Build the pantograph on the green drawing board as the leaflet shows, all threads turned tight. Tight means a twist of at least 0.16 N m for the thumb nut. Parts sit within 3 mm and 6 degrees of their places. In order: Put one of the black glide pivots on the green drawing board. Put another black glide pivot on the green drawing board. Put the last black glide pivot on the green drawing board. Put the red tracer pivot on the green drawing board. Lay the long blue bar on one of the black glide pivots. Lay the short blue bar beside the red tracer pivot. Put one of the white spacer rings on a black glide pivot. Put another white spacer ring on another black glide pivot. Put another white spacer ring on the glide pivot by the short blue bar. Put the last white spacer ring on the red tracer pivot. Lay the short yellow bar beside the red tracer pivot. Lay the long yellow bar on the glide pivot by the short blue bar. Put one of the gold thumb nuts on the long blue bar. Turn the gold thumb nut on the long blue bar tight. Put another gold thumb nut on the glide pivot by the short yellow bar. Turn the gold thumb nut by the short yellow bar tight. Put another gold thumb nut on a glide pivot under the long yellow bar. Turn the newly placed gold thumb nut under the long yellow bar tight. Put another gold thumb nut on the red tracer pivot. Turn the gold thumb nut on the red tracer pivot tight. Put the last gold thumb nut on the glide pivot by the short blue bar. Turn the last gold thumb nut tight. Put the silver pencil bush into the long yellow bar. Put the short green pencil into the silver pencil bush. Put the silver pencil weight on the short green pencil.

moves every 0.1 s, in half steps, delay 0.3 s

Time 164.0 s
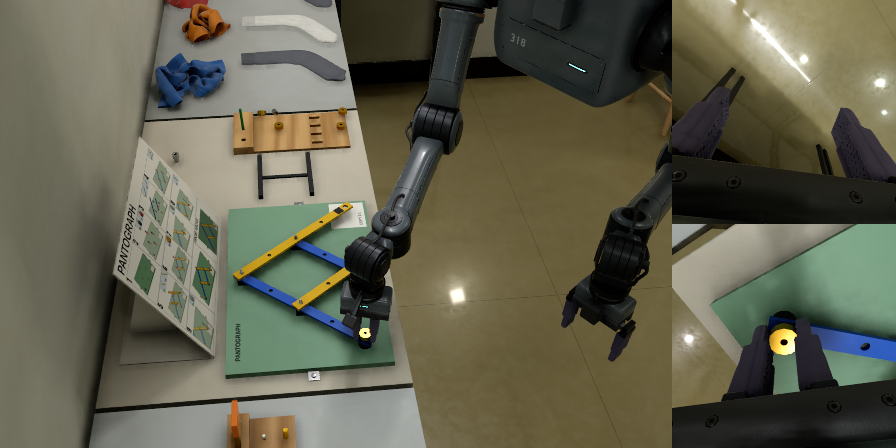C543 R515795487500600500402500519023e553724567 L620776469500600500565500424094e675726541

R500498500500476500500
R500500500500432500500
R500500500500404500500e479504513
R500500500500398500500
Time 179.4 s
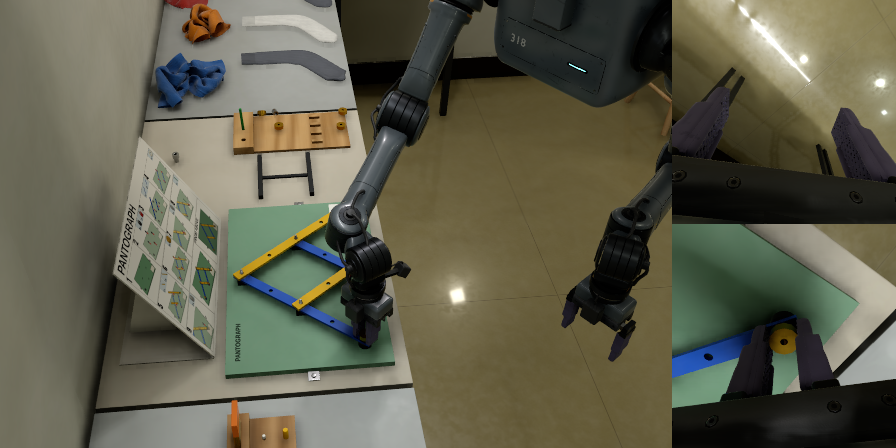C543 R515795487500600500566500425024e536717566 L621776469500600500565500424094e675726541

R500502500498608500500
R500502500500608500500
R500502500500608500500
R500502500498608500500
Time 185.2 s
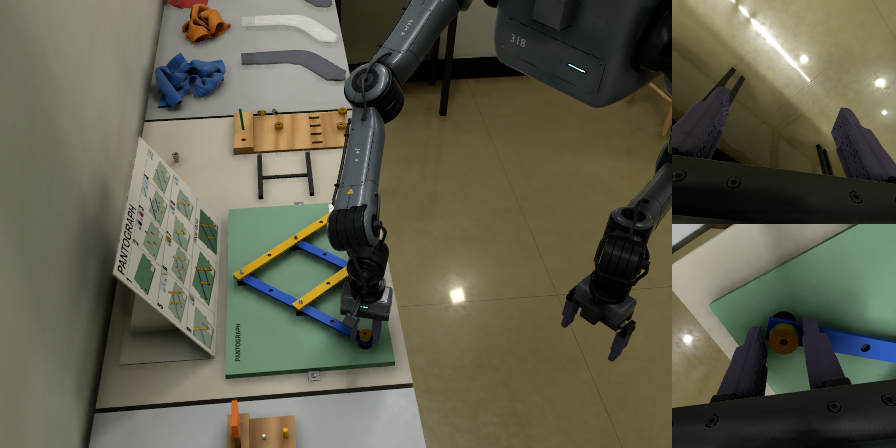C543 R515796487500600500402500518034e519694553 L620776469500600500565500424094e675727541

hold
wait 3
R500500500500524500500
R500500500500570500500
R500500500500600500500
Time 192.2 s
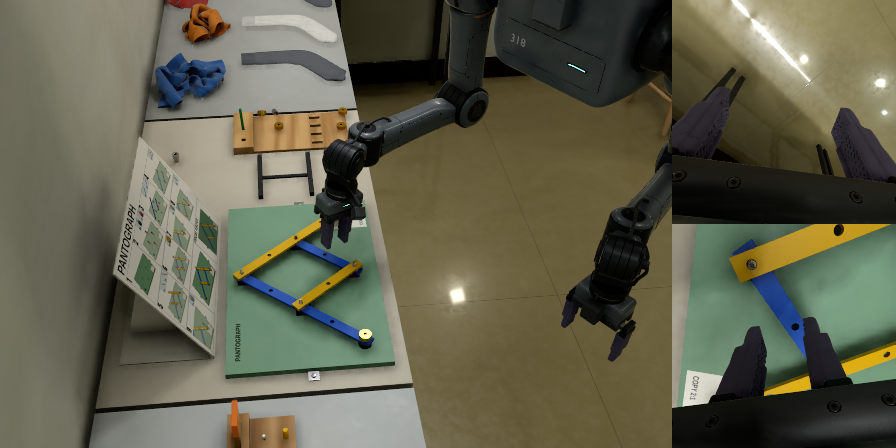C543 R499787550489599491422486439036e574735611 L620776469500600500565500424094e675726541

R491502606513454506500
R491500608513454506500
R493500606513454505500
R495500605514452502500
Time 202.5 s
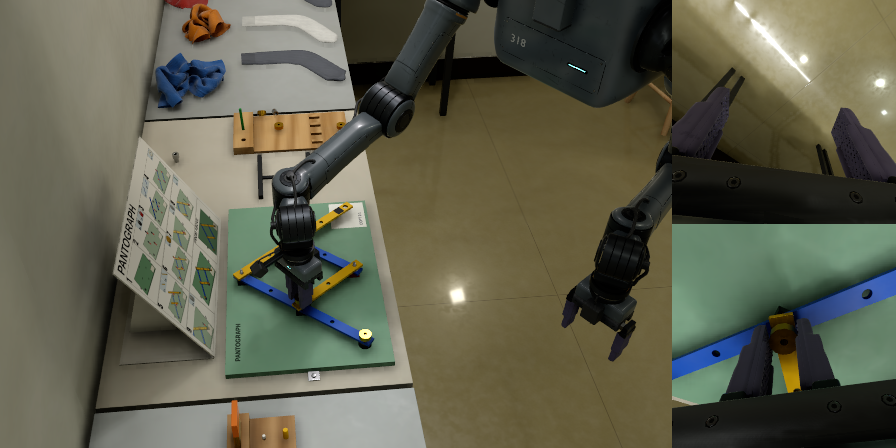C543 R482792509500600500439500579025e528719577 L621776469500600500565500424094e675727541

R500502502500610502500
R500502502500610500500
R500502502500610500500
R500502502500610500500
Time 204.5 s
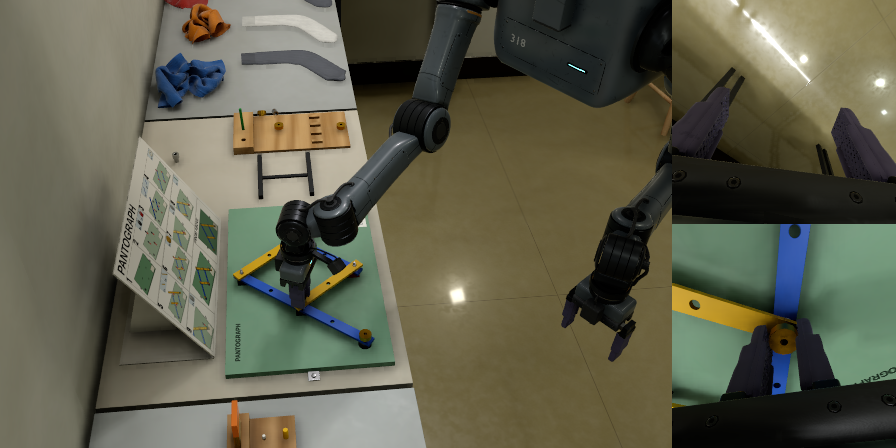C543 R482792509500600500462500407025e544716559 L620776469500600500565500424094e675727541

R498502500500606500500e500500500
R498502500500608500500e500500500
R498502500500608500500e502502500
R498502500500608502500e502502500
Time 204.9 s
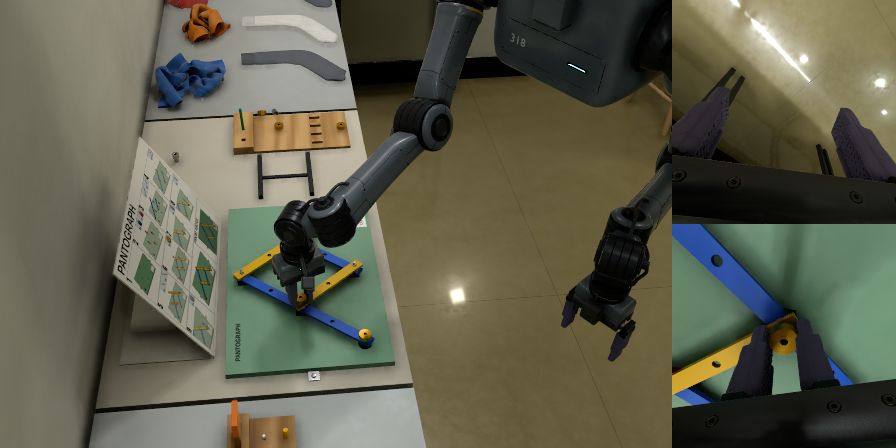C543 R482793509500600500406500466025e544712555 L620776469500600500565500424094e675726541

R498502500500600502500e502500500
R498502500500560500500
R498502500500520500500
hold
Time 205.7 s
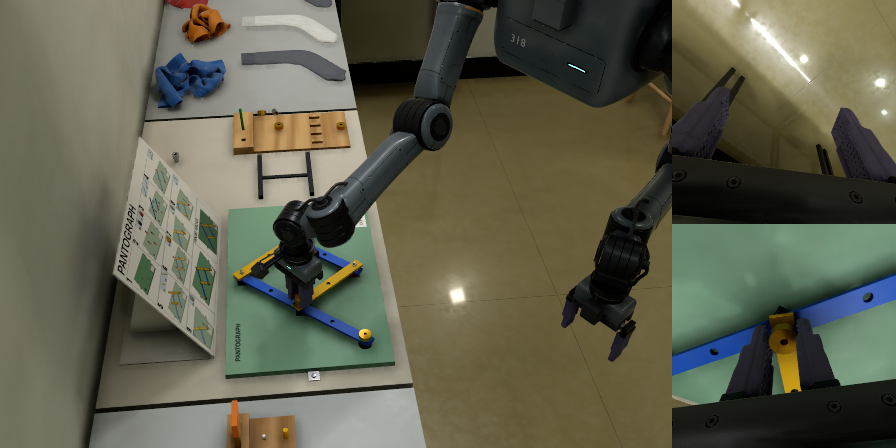C543 R482793509501600500428500570025e544712554 L621776469500600500565500424094e675727541

hold
hold
hold
R500498498500476500500
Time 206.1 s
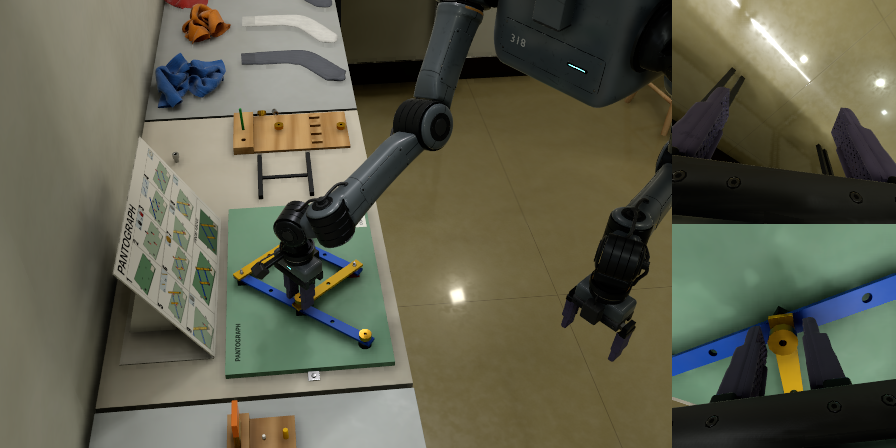C543 R481793509500600500428500570035e544712554 L620776469500600500565500424094e675727541

R500498498500432500500
R500500500500406500500
R502502502500398500500e501530540
R502500500500396500500
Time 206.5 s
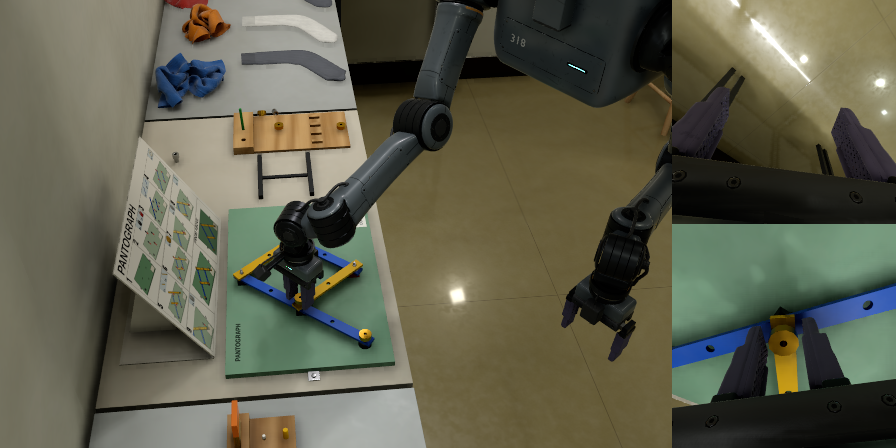C543 R481793509500600500418500558034e544712554 L620776469500600500565500424094e675727541

R502500502500396498500
R500500500498398498500
R500502500498398500500
R500502502500398500500
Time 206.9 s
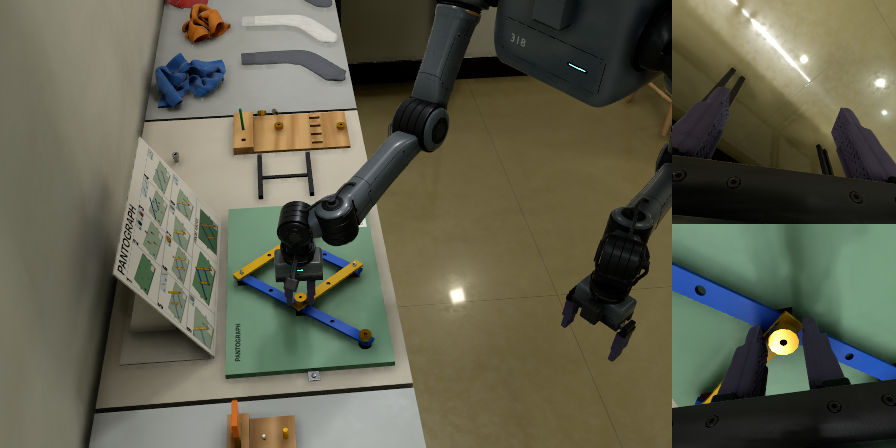C543 R482793509500600501402500482034e544718562 L621776469500600500565500424094e675726541

R500500502500398500500
R500498500498398500500
R500500500500398500500
R500500500500398500500
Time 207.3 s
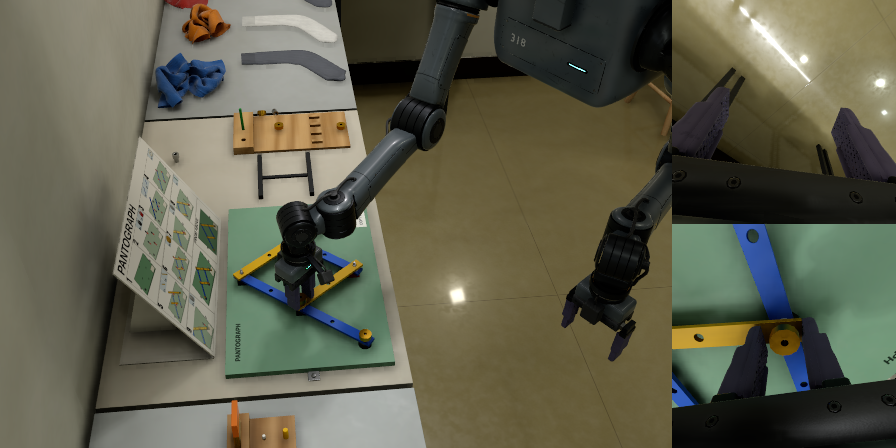C543 R482793509500600500444500417034e543722569 L621776469500600500565500424094e675726541

R500500500500398498500
R500500502500400498500
R498500500500398500500
R500500500500398500500
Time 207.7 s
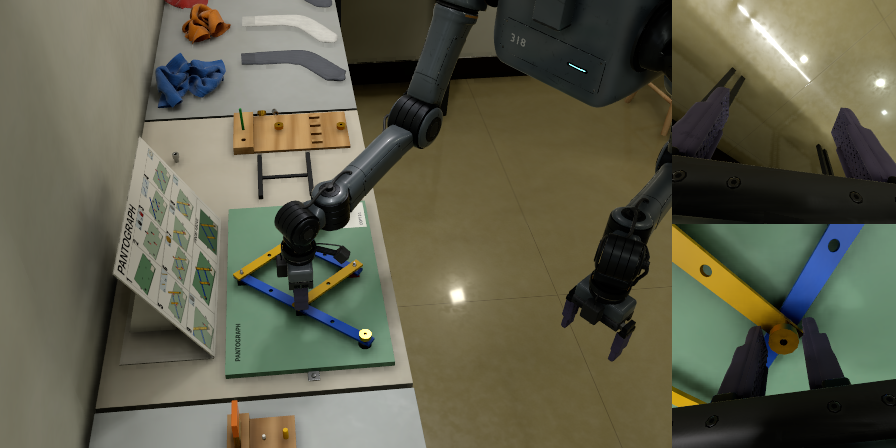C543 R482793509499600500521500402034e542724575 L620776469500600500565500424094e675726541

R498500500500398500500
R498500500498398500500
R500500500500398498500
R500500502500398498500
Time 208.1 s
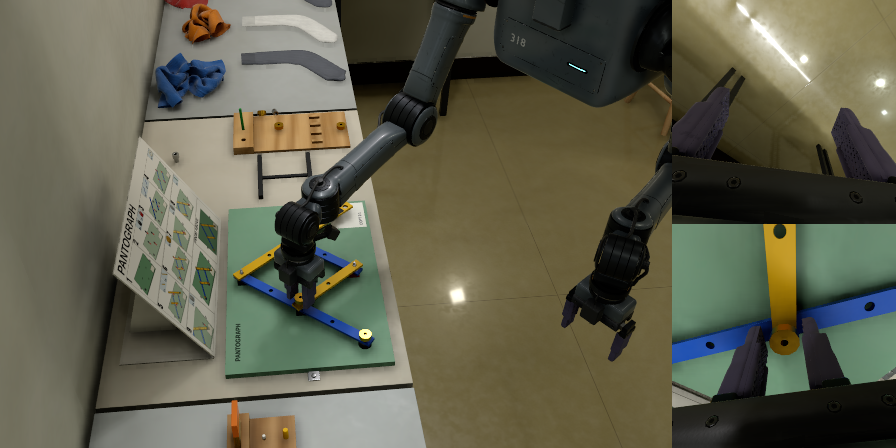C543 R482793509499600500585501447034e540725577 L620776469500600500565500424094e675726541

R498498498500398500500
R500500500500398500500
R500500500500398500500
R498500500500398500500
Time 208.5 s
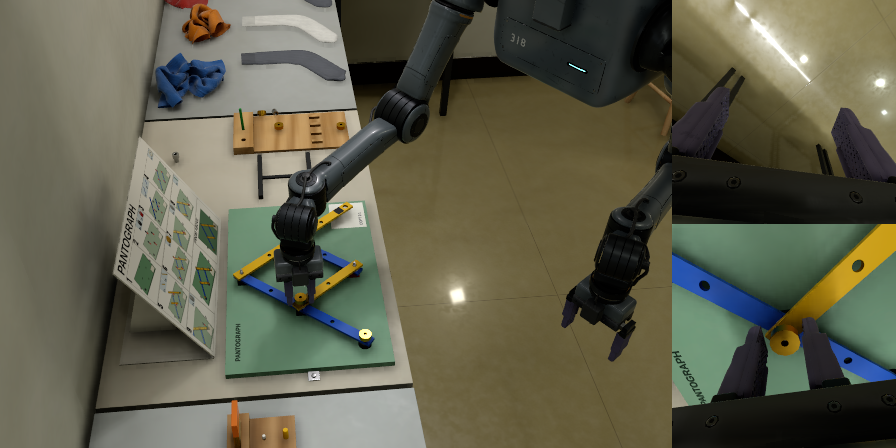C543 R482793510500600500597500524034e536723578 L620776469500600500565500424094e675726541

R498498498500398500500
R500500498500398500500
R500500500502398500500
R500500500502398498500
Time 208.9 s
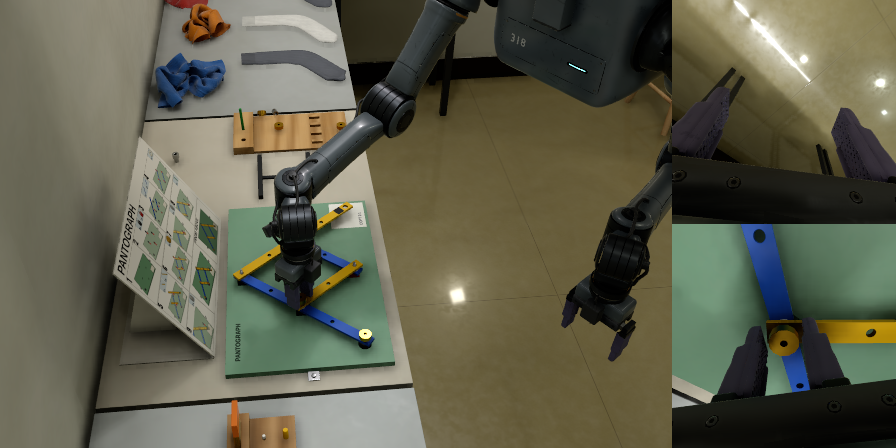C543 R481793509499600500550501586034e528719578 L621776469500600500565500424094e675726541

R500500498500398498500
R500500500500398500500
R500500500500398500500
R500498500500398498500
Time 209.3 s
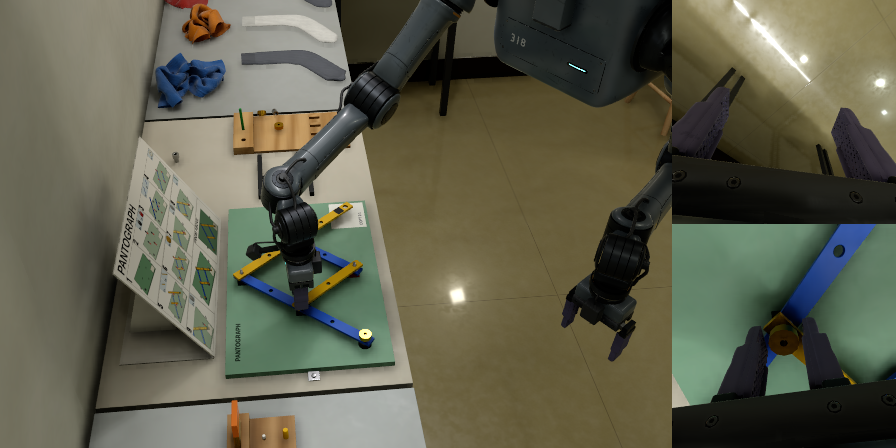C543 R481793509500600500473500596034e519713577 L620776469500600500565500424094e675726541

R500498498500398500500e483482496
R500500500500422500500
R502500500500464500500
R500500500500492500500
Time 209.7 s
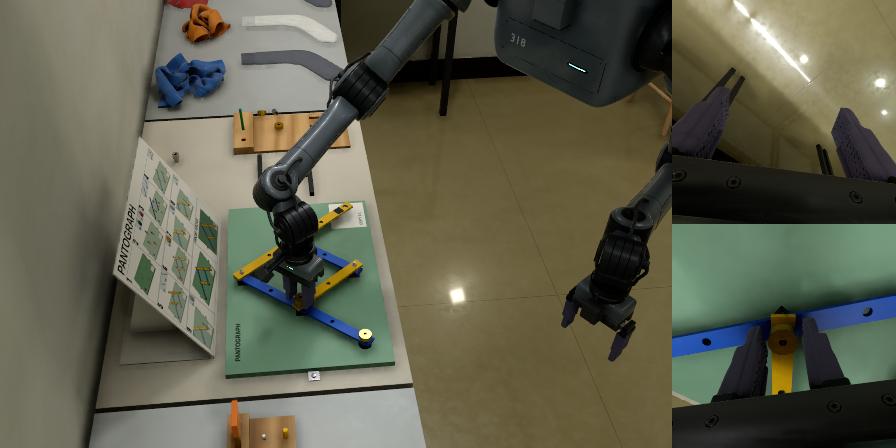C543 R481792509500600500412500548034e513707576 L620776469500600500565500424094e675726541

hold
hold
R500498498500500500466
hold
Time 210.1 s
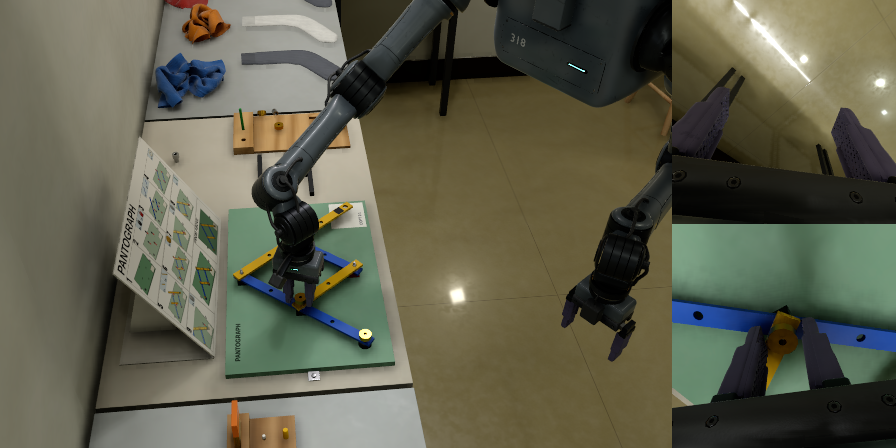C543 R481793509500600500403500523034e512705576 L620776469500600500565500424094e675726541

R500500500
hold
hold
hold
R500500500500524500500
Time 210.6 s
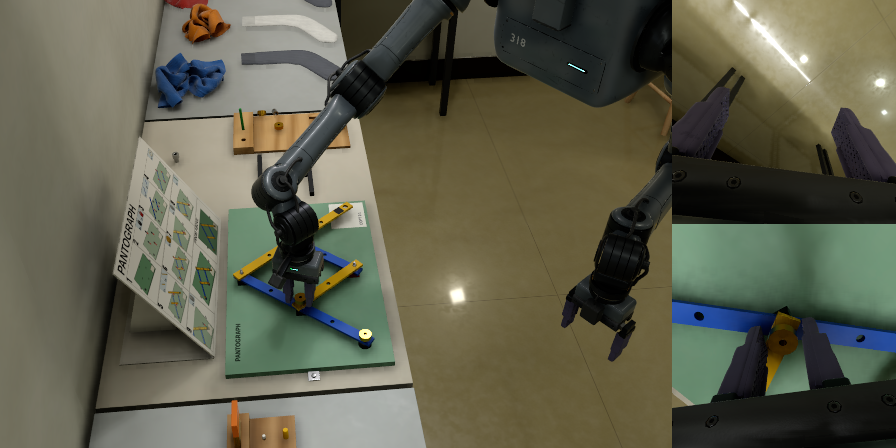C543 R481792509500600500403500523033e512705575 L620776469500600500565500424094e675726541

R500500500500568500500
R498500500500596500500
R498500500500602500500e523526505
R498500500500602500500
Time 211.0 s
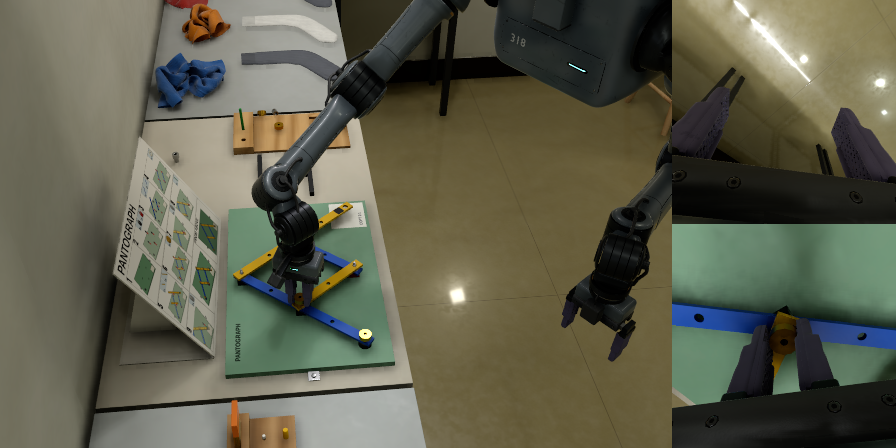C543 R482792509500600500405500531024e512706576 L620776469500600500565500424094e675726541

R498500500500602500500
R498500500500602502500
R498502500500604502500
R498502500498604502500e539532507
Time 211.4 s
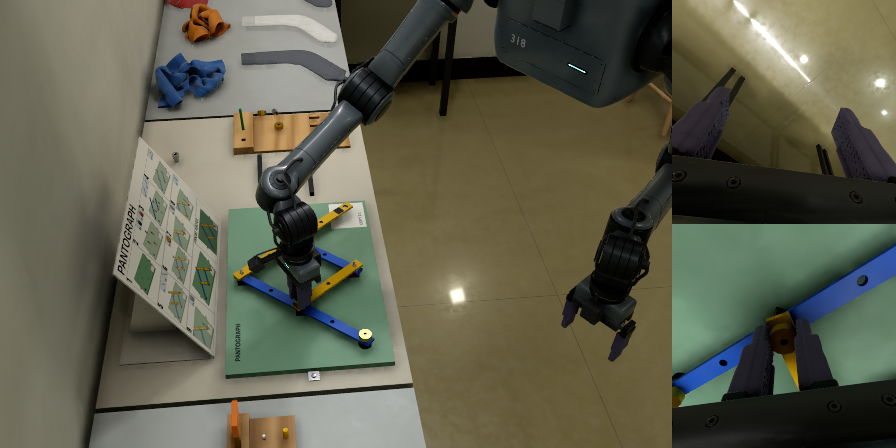C543 R482792509500600500453500588023e517710576 L621776469500600500565500424094e675727541

R498500500498602500500
R498500502500602500500
R498502500500604502500
R500502500500604502500
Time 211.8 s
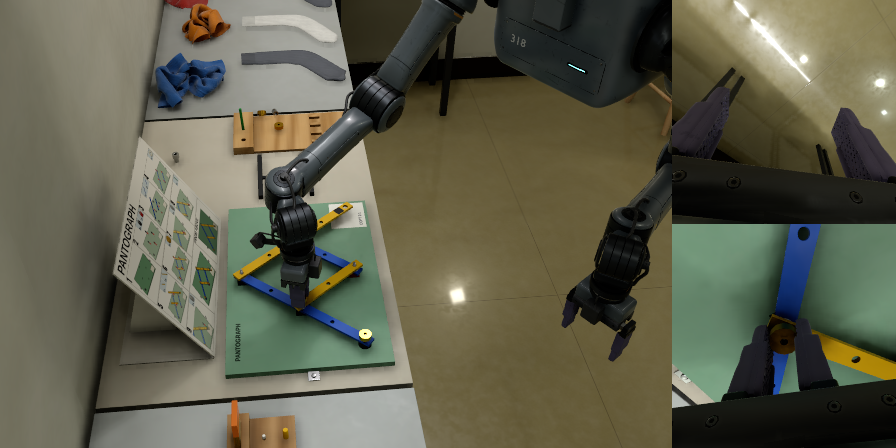C543 R482793509500600500530500595023e523716577 L621776469500600500565500424094e675727541

R500502500500602500500
R500502500500602500500
R500502500500602502500
R500502500500602502500
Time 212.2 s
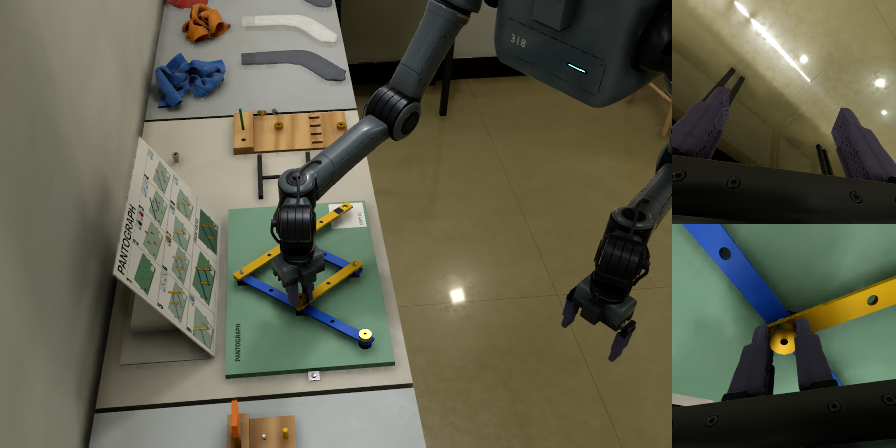C543 R482793509500600500590500544023e532721578 L621776469500600500565500424094e675727541

R500502500500602500500
R500502500500602500500
R500502500500602502500
R500502500500602502500
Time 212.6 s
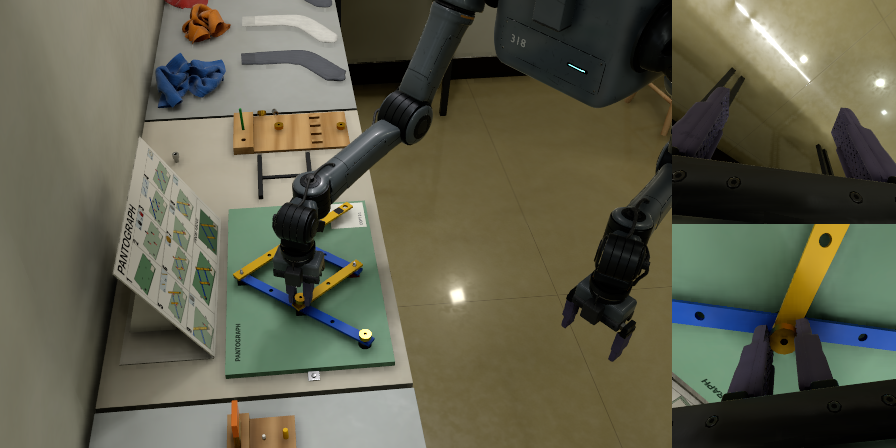C543 R482793509500600500594500466023e538724578 L621776469500600500565500424094e675727541

R500502500500602500500
R500502500500602500500
R500502500500602500500
R498502500500602500500
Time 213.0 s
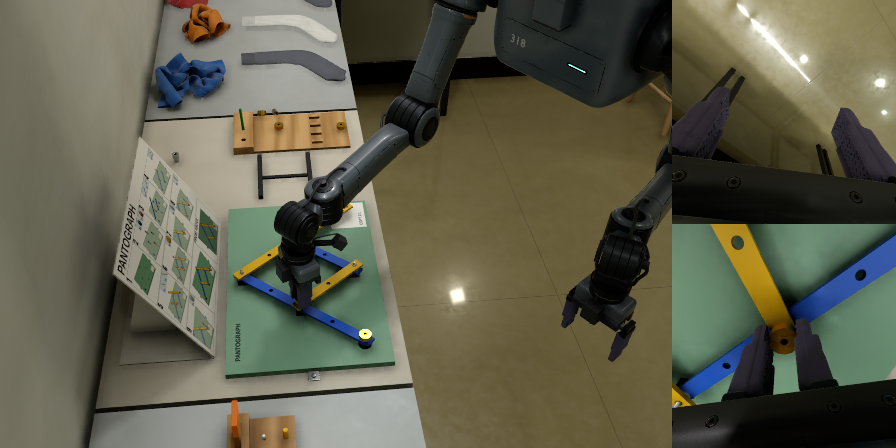C543 R482793509500600500541500409023e541725576 L621776469500600500565500424094e675727541

R498502500502602500500
R498502500502602500500
R498502500500602502500
R498502500500602502500
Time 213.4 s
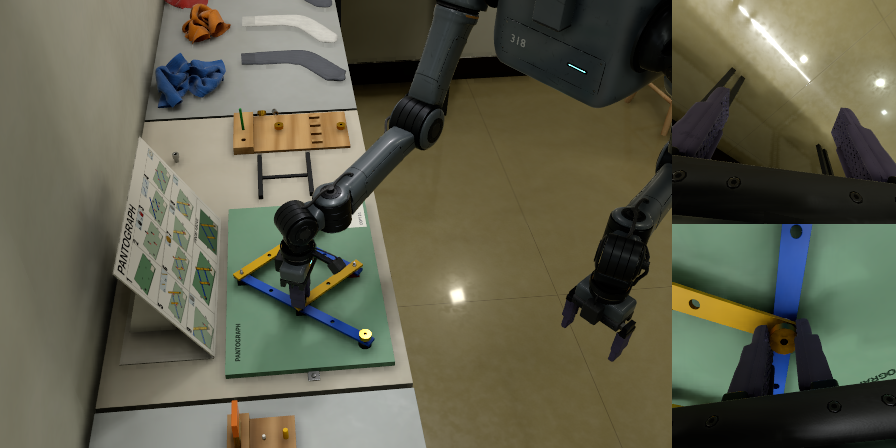C543 R482793509500600499463499407023e543724573 L621776469500600500565500424094e675727541

R498502500500602500500
R498502500500602500500
R498502500502602500500
R498502500502602500500
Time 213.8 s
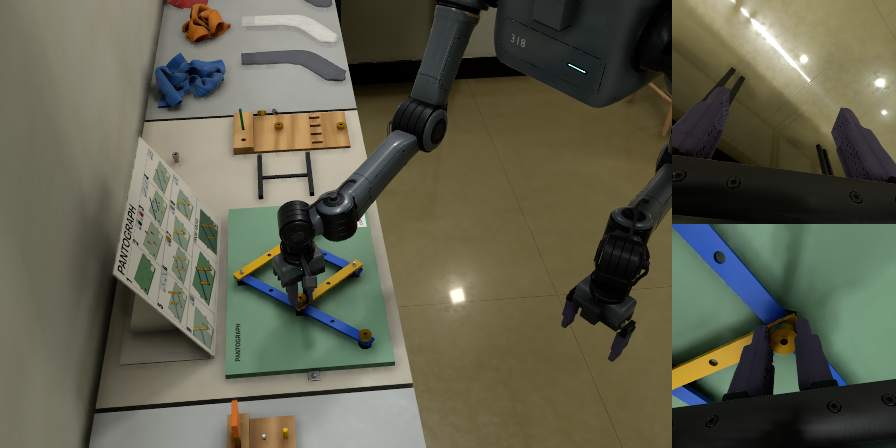C543 R482793509500600499408500461023e544721566 L621776469500600500565500424094e675727541

R498502500500602500500
R500502500500578502500
R500502500500536502500
R500502500500508500500
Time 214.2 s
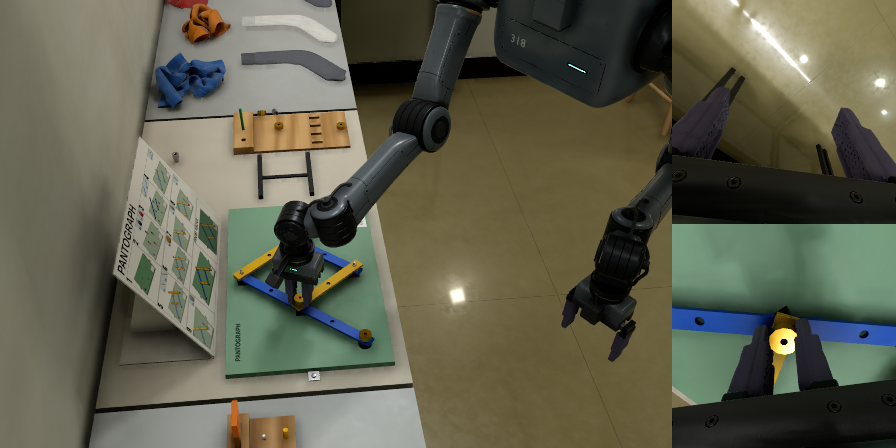C543 R482793509500600500408500539023e544714557 L620776469500600500565500424094e675727541

hold
hold
R498502500500498500511
hold
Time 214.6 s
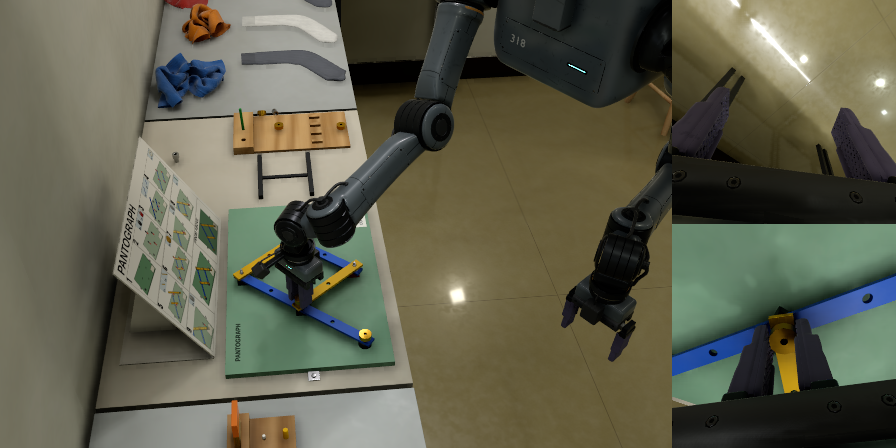C543 R482793509500600500428500570023e544712553 L620776469500600500565500424094e675727541

hold
hold
R500500498500474500500
R500500498500432500500e501520526
R500500500500406500500
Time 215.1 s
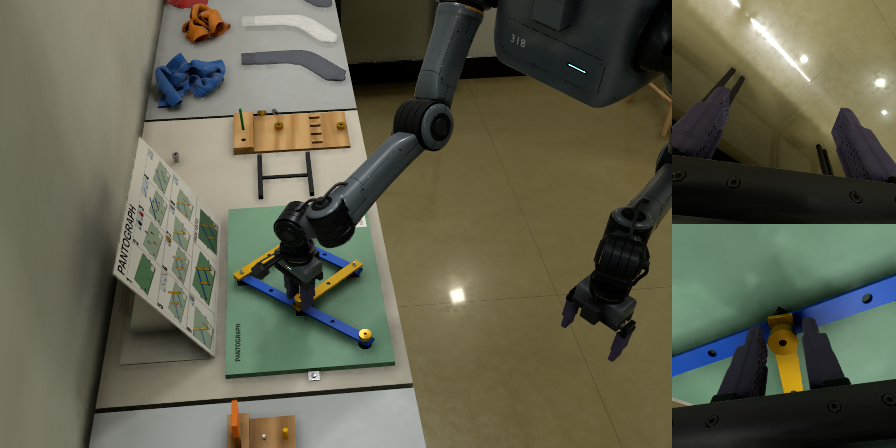C543 R482793509500600500428500570034e544712553 L620776469500600500565500424094e675727541

R502500502500398500500
R500500500498396500500
R500500498498396500500
R502500500500396500500
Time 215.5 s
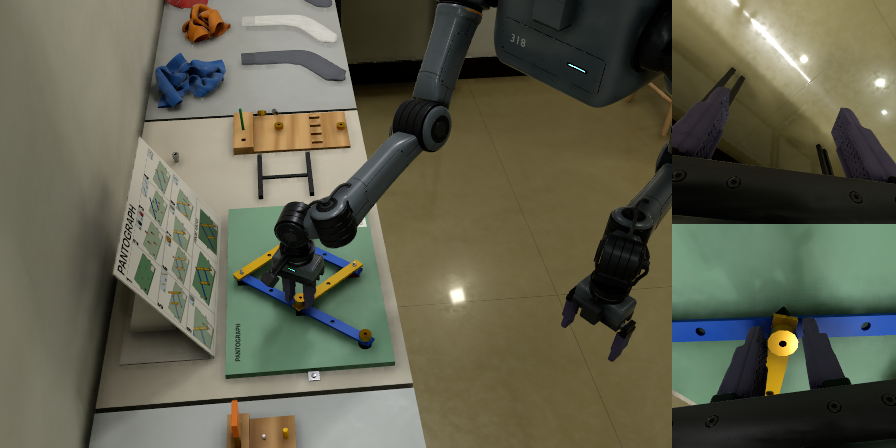C543 R482793509500600500405500532034e544715558 L620776469500600500565500424094e675726541

R502500502500398500500
R500500502500398500500
R500500500500398500500
R500500500500398500500
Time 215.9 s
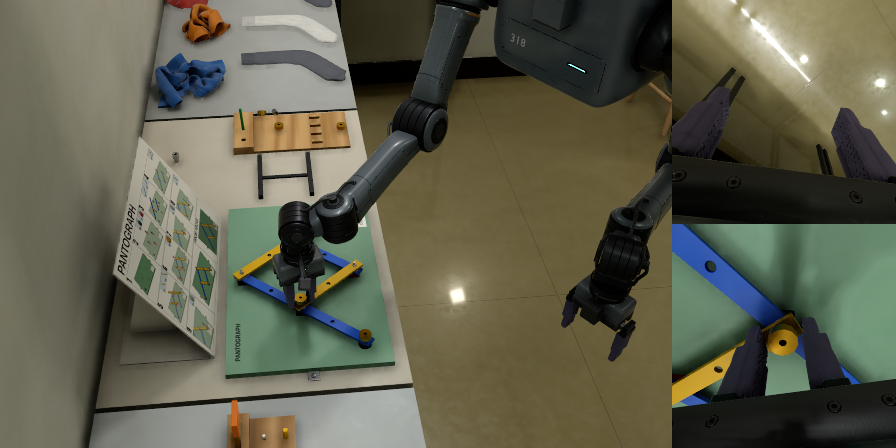C543 R482793509500600500411500454034e544720566 L620776469500600500565500424094e675726541

R500500500500398498500
R498500502500398498500
R498500500498398500500
R500500500498398500500
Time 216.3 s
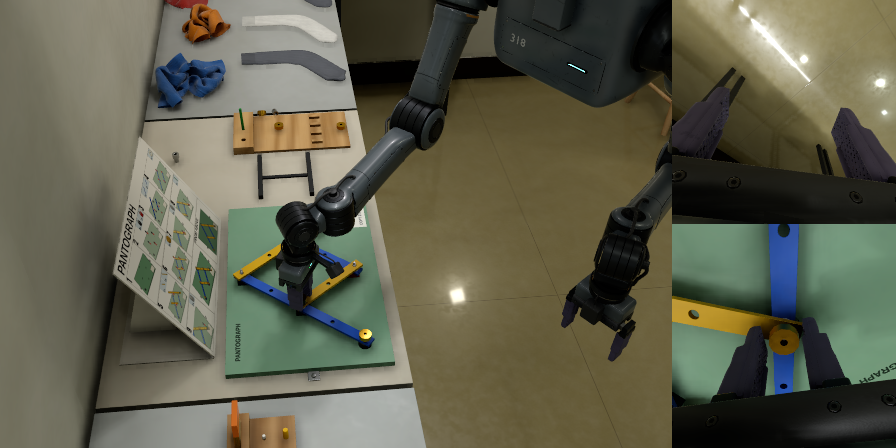C543 R482793509499600500471500404034e543724572 L620776469500600500565500424094e675726541

R500500502500398500500
R500500500500398500500
R498500500500398500500
R498500500500398500500
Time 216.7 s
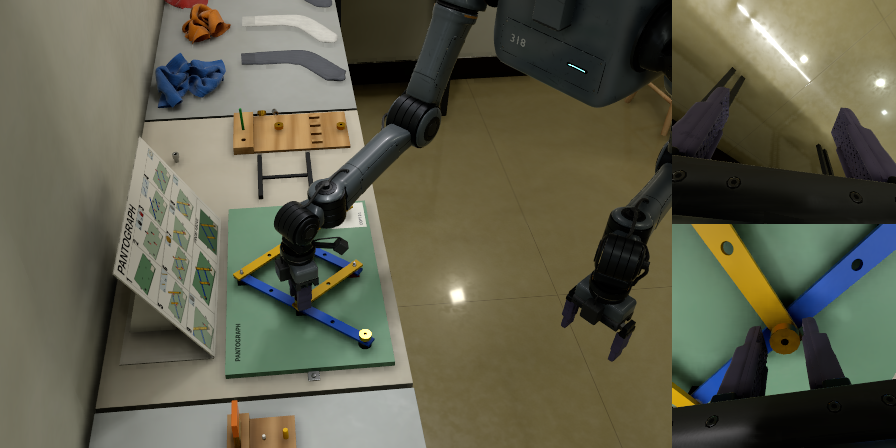C543 R482793509500600500549500413034e542725576 L620776469500600500565500424094e675726541

R500500500500398498500
R500500500500398498500
R498498498500398500500
R500500500500398500500
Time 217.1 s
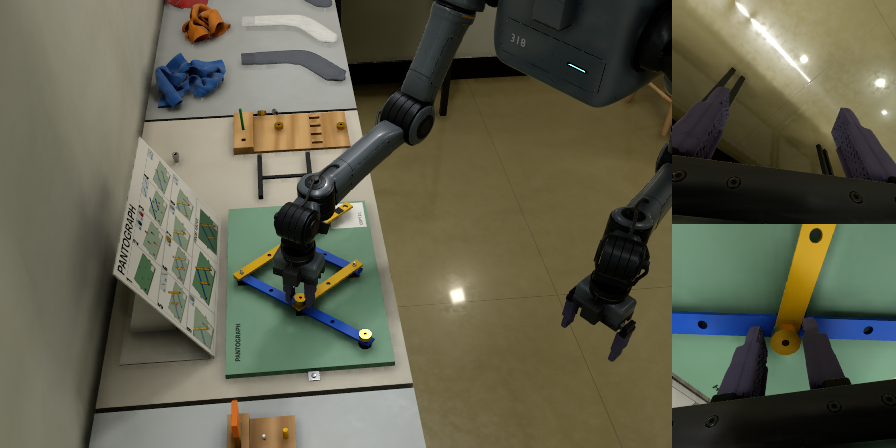C543 R482793509499600500597501474034e538724578 L620776469500600500565500424094e675726541

R500500500500398500500e460478499
R500500500500398500500
R498498498500398500500
R500500498500398498500
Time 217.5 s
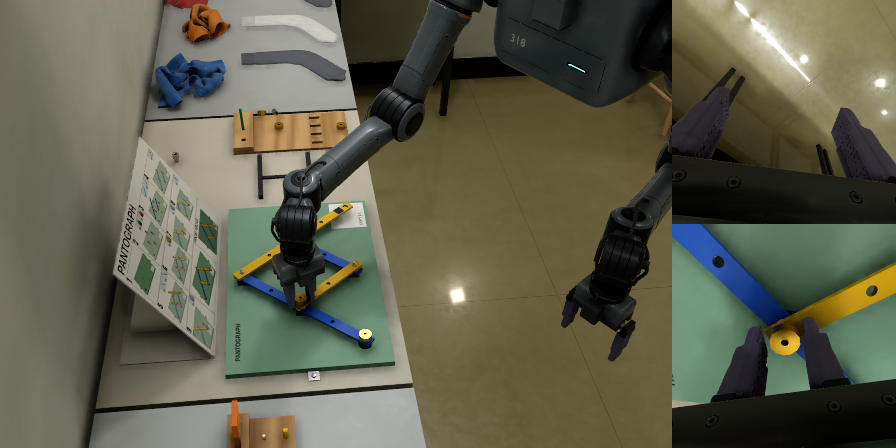C543 R482793509500600500586500552034e532722578 L620776469500600500565500424094e675726541

R500500500500398498500
R498498500500398500500
R500498498500398500500
R500500498500398500500e477478495
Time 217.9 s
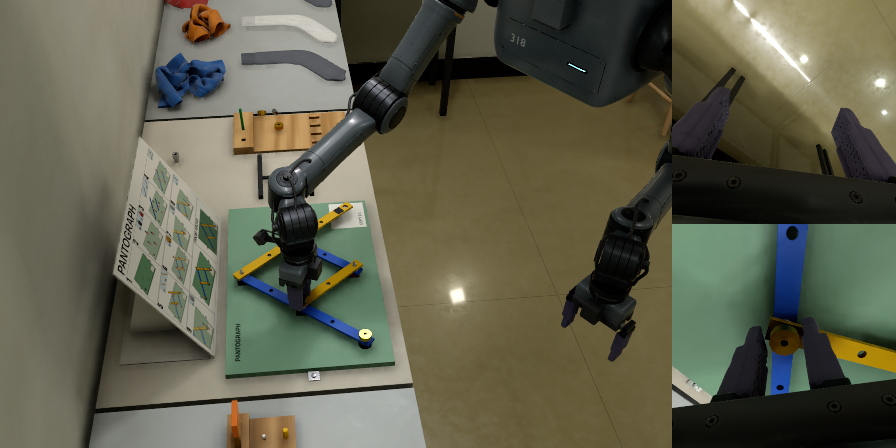C543 R482793509500600500522500597034e523715578 L620776469500600500565500424094e675726541

R500500500500398500500
R502500500500398500500
R500500500500398500500
R500500500500422500500
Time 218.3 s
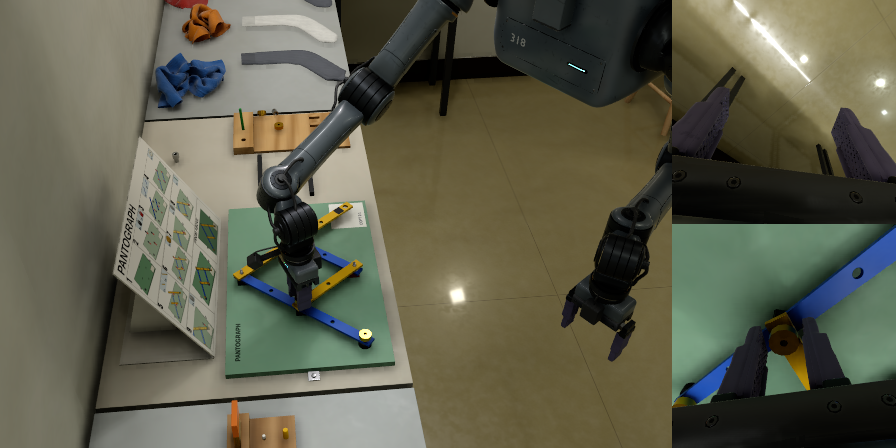C543 R481793509500600500446500584034e516710577 L620776469500600500565500424094e675726541

R500500500500464500500
hold
hold
R500500500500500500500
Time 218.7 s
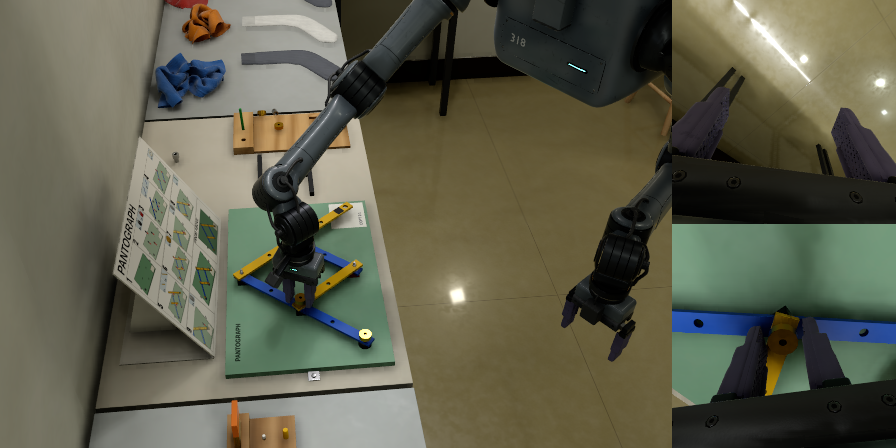C543 R481793509500600500404500527034e512705576 L620776469500600500565500424094e675726541

R500500500
R500500500500500500466
hold
hold
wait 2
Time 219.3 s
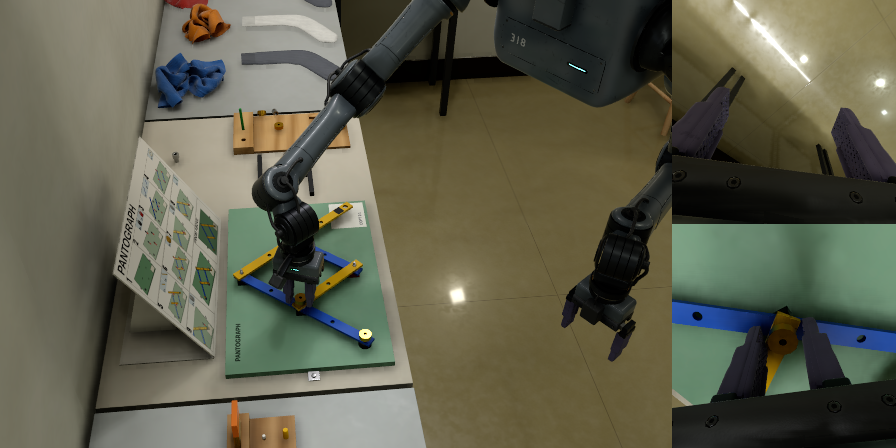C543 R482793509500600500403500524034e511705576 L620776469500600500565500424094e675726541

hold
R500500500500524500500
R500500500500566500500
R498500500500594500500e521522504
R498500500500604500500
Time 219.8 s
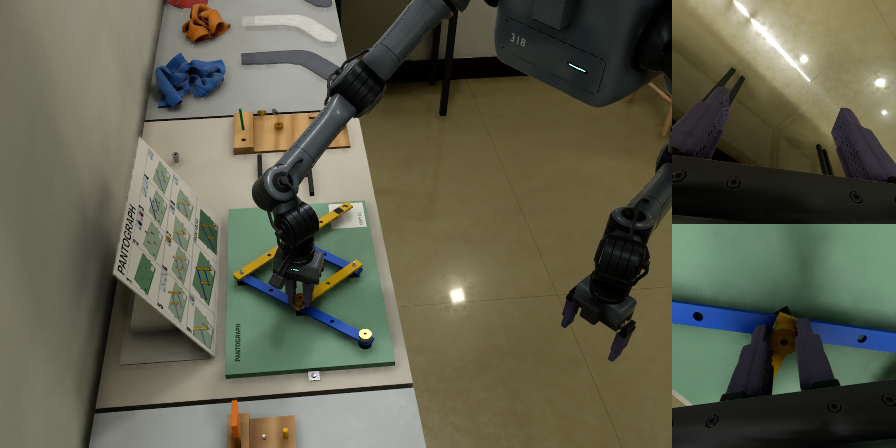C543 R482793509500600500403500524024e511705576 L620776469500600500565500424094e675726541

R498500500500604500500
R498500500500602500500
R498500500498602500500
R498500500498604502500e535534508
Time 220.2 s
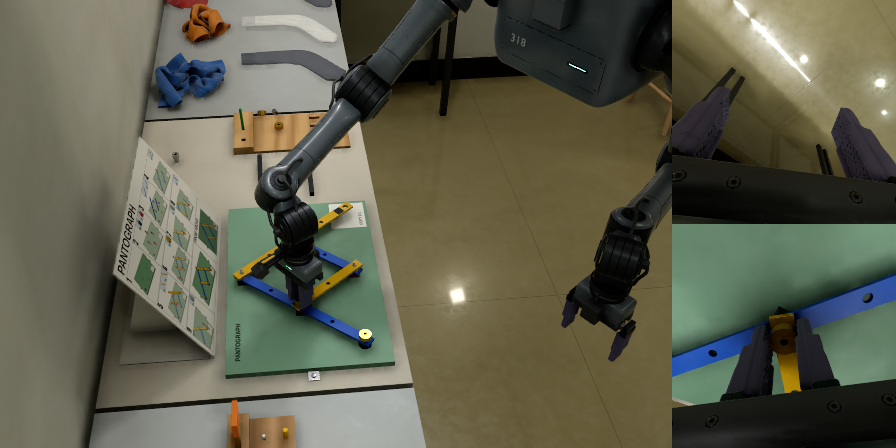C543 R482793509500600500436500577024e515709576 L621776469500600500565500424094e675726541

R498500500500604500500
R500500500500602500500
R500500500500602502500
R500500500500604502500
